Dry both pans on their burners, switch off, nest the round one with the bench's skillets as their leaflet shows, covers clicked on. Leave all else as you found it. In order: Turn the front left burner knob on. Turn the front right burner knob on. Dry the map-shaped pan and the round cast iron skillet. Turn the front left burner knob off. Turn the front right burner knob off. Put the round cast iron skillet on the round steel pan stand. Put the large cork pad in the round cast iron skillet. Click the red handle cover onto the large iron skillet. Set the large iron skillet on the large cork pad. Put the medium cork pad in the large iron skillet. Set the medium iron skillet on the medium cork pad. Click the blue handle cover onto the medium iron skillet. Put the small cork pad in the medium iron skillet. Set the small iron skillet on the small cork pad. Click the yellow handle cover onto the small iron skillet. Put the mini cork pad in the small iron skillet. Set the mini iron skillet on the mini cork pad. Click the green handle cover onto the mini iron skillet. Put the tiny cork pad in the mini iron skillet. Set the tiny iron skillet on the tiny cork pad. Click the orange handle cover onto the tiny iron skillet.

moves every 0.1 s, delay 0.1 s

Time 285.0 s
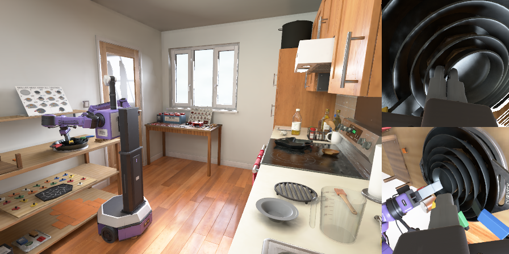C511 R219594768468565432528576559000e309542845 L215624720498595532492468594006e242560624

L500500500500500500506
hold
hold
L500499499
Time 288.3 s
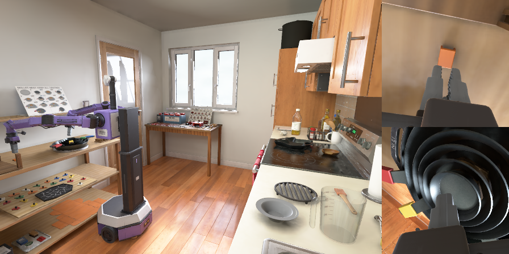C511 R211613731509585448486553584000e274549806 L153628644501600500410500543012e235562634

hold
hold
hold
L500508500500500500525
L500516500e500510500
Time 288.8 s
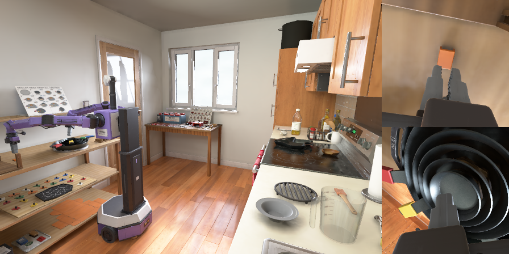C511 R211613731509585448486553584000e274549806 L153628644500600500410500543012e235562634

L500523500
L500526500
L500526500
L500525501
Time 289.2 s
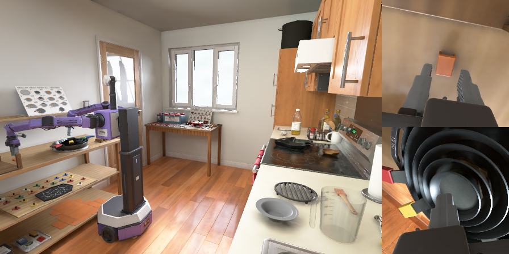C511 R211613731509585448486553584000e274549806 L153636644501600500410501543037e234566635

L500522501
L500519500
L500513500
hold
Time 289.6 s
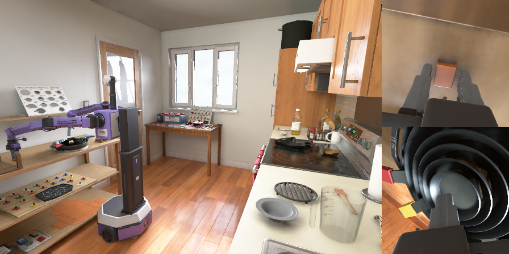C511 R211613731509585448486553584000e274549806 L152643644501600500410501543037e233568636

hold
hold
hold
L501500500500500500463
hold
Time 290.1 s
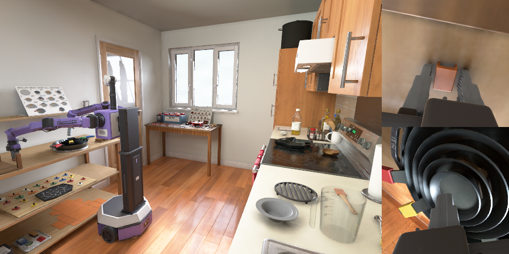C511 R211613731509585448486553584000e274549806 L152643644500600500410500543032e233568636

hold
hold
R500505500 L500492500500501500500
R499515501 L500480501
R499522501500499500500 L501464504500504500500
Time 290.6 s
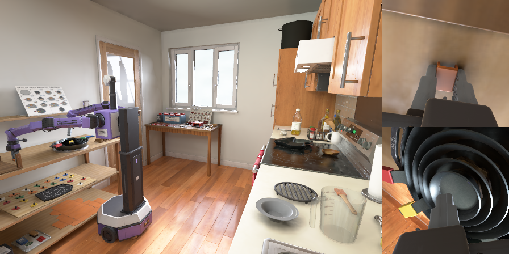C511 R211613731509585448486553584000e274549806 L153642644500600500410500543025e234567635

R499525501 L504451509500509500500
R500523501 L507441515500515500500e510478488
R500520501 L510436519500519500500e509478489
R500516501500500500500 L514438523500522500500e509480489
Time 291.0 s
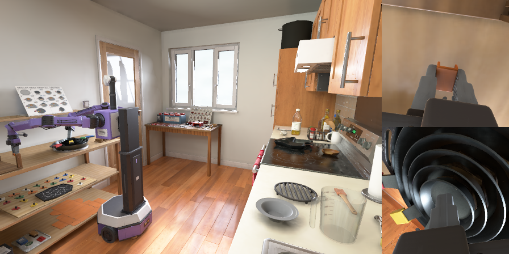C511 R210621731509585448485553584000e272553806 L154628647500600500415500552025e236561632

R500513500 L520444527500523499500
R500511500 L528456531500524499500
R500510500 L536469537500525499500
R500511500 L544482541500525499500
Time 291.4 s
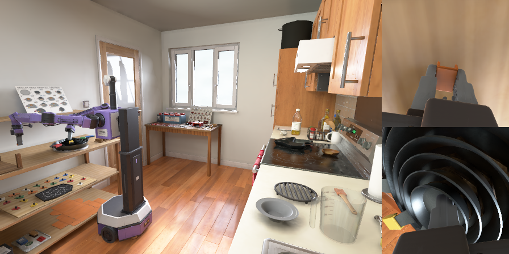C511 R210624731509585447485553583000e272555805 L160611655499600500430499571025e240555627

L549492545500525499500
L552498547500525499500e515503482
L554501548500526499500e512503486
L555502548500526499500e508505490
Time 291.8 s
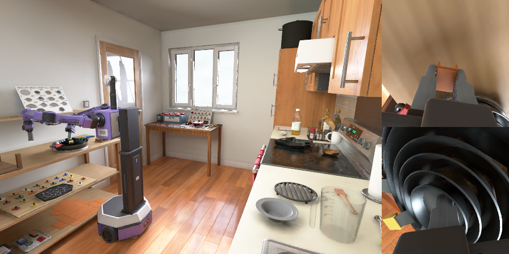C511 R210624731509584447485554583000e272555805 L176607669499600500451500587025e245555621

L555501549500526498500
L555501549500526498500
L554501549500526499500
L554501548501525499500
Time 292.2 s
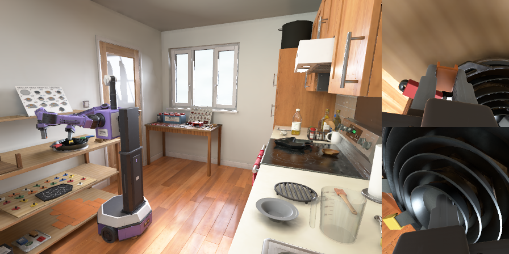C511 R210624731509584447486554583000e272555805 L191607682499600500474500597025e247555620

L555502548501525499500
L555502549500525498500e490493513
L555501549500526499500e487492518
L555501549500526499500e485491521
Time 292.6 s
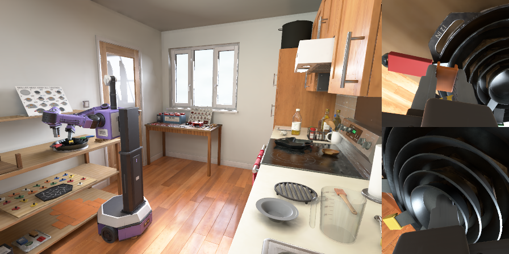C511 R210624731509584447486554583000e272555805 L210607699499600500504500600025e244552623

L555501549500526499500e483488526
L552503546500524499500e482489530
L547506541501522499500
L536512532501517499500
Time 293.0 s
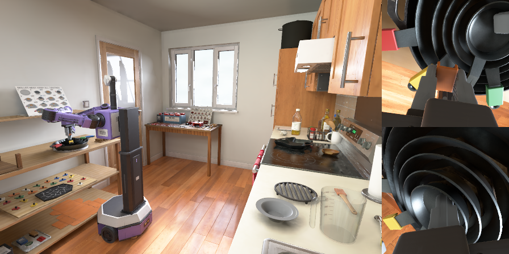C511 R210624731509584447486554583000e272555805 L227607713499600499531501595025e239549632

L522520520501511499500
L511521511
hold
L500508502500501499500
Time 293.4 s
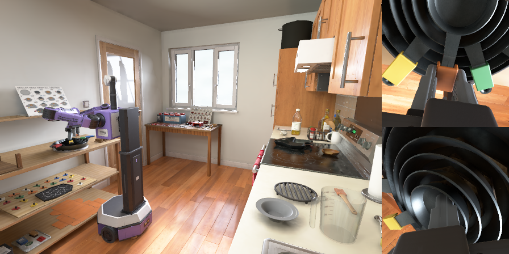C511 R210624731509584447486554583000e272555805 L235612720499600500542500591025e236549636

hold
hold
hold
hold
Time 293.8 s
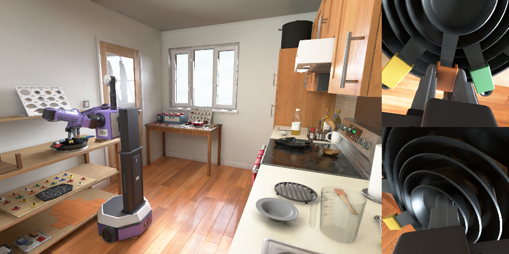C511 R210624731509584447486554583000e272555805 L235614720500600500543500591025e236550637

hold
L497501500
L496502500
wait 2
L498501500
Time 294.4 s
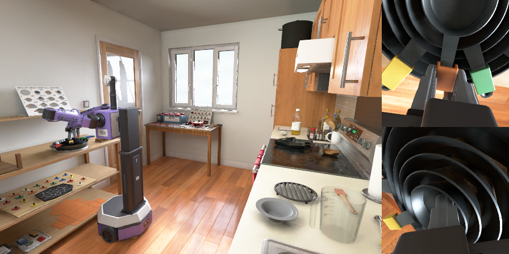C511 R210624731509584447486554583000e272555805 L235614720500600500543500591025e236550637

hold
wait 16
L499503500
L499505499500501500500
L500507499
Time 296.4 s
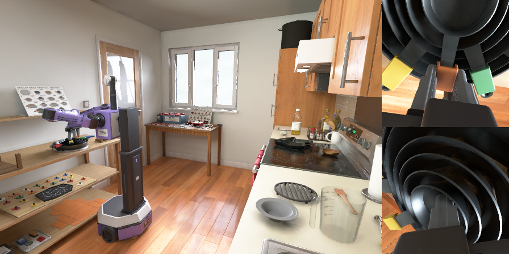C511 R210624731509584447486554583000e272555805 L235614720500600500543500590025e236550637

L499507499
L499508500
L498508500
hold
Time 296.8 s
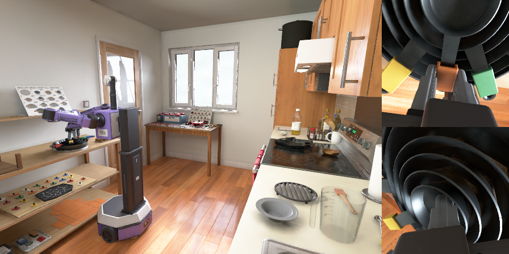C511 R210624731509584447486554583000e272555805 L235616719500600500543500590025e236551636

hold
hold
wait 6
L498504500
L498507500
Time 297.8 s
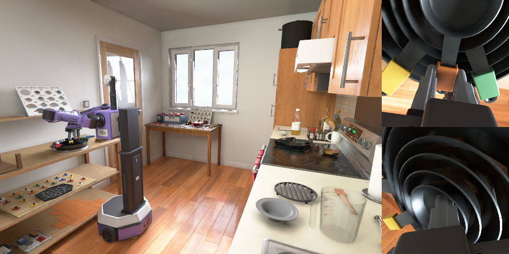C511 R210624731509584447486554583000e272555805 L235617719500600500543500590025e236551636

L499510500
L499511501
L499511500e498507499
L498513500e497510501
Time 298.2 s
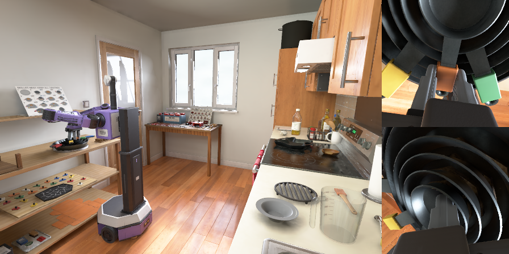C511 R210624731508584447485554583000e272555806 L235619720499600500543500590025e235552637

L498514500e498508499
Le498507500
L497510500
L497506500
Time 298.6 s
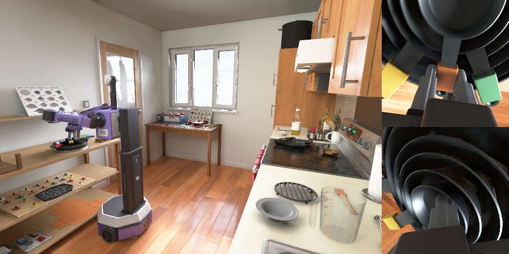C511 R210624732508584447485554583000e272555806 L235619720498600500543500590025e235553636

R500512499 L497501500
L497498500
L498496500
L498495500
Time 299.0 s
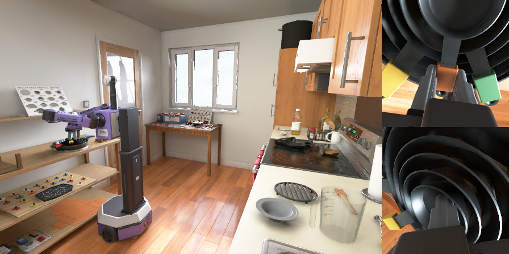C511 R210624732509584447485554583000e272555806 L235619720500600500543500590025e235552637

L498495500
hold
hold
hold
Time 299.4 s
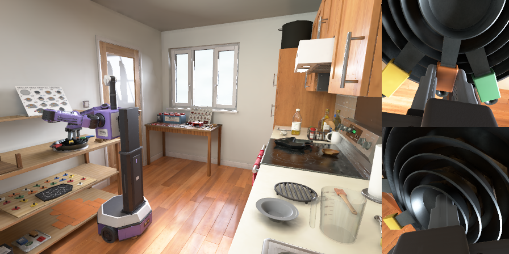C511 R210624731509584447486554583000e272555805 L235618720501600499543500590025e235552637

hold
hold
hold
hold
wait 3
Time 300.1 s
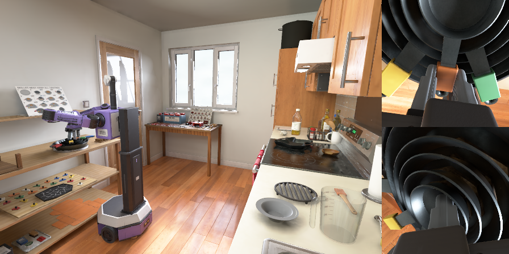C511 R210624731509584447486554583000e272555805 L235618719501600499543500590025e235552637

hold
L499498500501500501511
hold
hold
hold
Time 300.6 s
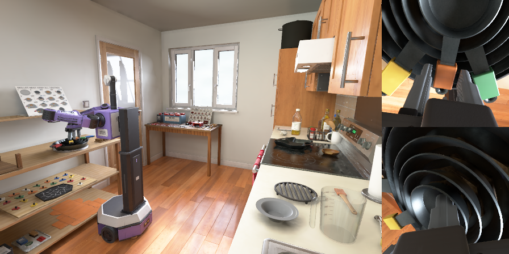C511 R210624731509584447486554583000e272555805 L235617719500600500543500590036e235551637

R500509500 L498499500
R500504501 L498490500
R500496501 L498480500
R500481501e503490502 L498473501
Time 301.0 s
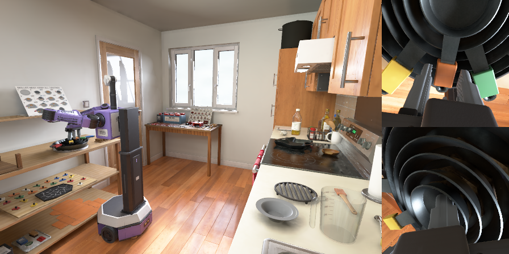C511 R210624731509584447486554583000e272555805 L235616719500600500543500590036e236551636

R500465501e504484502 L499473501
R500450500e506478502 L501480501
R501449500e506478500
R501463499
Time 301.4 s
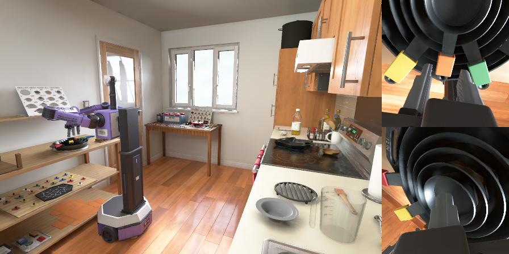C511 R210614732509585448486553584000e273551806 L235608720500600500543500590036e237547636

R500480500
L499500500
hold
hold
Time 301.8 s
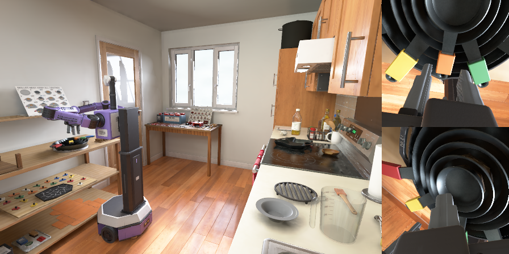C511 R210607731509585448486553584000e274547806 L235607720500600500543500590036e237547636

hold
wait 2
L501500500
R500501499 L502500500
hold
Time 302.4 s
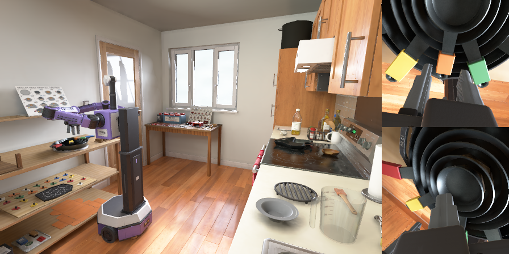C511 R210607731509585448486553584000e274547806 L235607720500600500543500590036e237547636

hold
R500500500
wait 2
R514490516500500500540 L503491488500504500524
R529481531500500500540 L505482476500507500500e514504475
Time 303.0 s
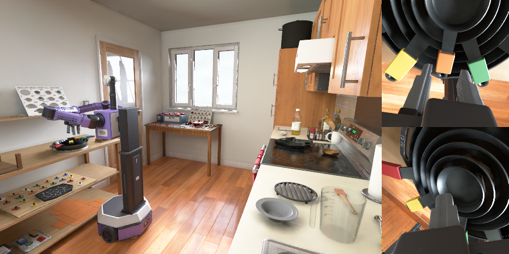C511 R210607731509585448486553584000e274547806 L235607720500600500543500590036e237546636

R541473544500500500540 L508474466500510500500
R548470549500500500526 L510471463500512500500
R549469550e546478554 L510470461500513500500
R549470551e549483551 L509470461499513500500
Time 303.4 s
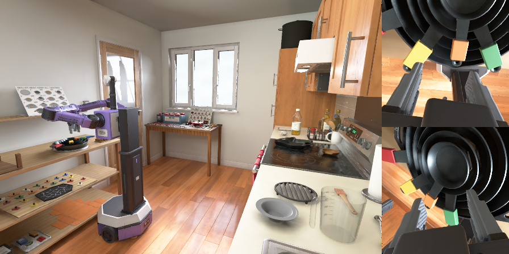C511 R222599744508585448486553584059e287538823 L237600710500600501553500585060e245548624

R549470551e552487547 L509470461499513499500
R549470551e555490543 L509470461499513499500
R550469551e557494539 L510470461499513500500
R547471548e555498534 L509471462499512500500
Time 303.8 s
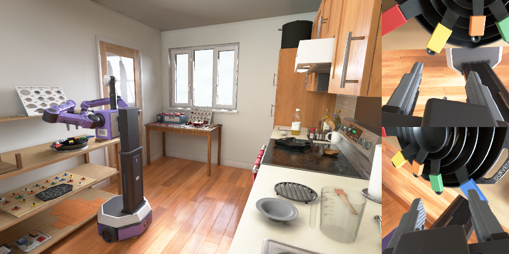C511 R235591758508585447486553584059e299535834 L240592699500600501563499578060e252550617

R535479535 L506479472499509500500
R521488520
hold
hold
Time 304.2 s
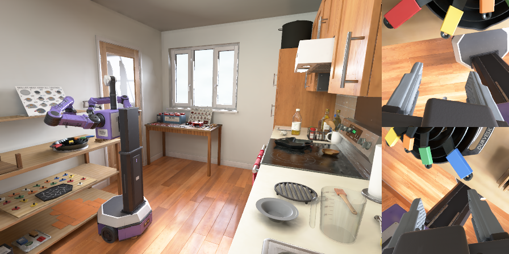C511 R247583770508585447486553583059e313534843 L242584689500600501571500571060e258554610

L500500499
hold
hold
hold
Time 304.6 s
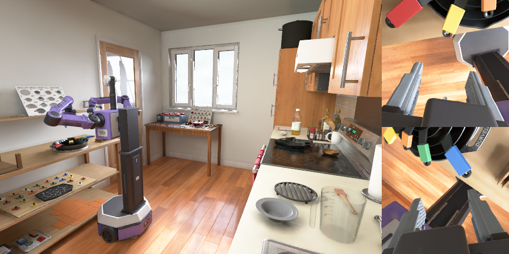C511 R247583771509585448486553584059e314534843 L242584689500600500571500570060e258554610

L500499500
R500499501
hold
hold
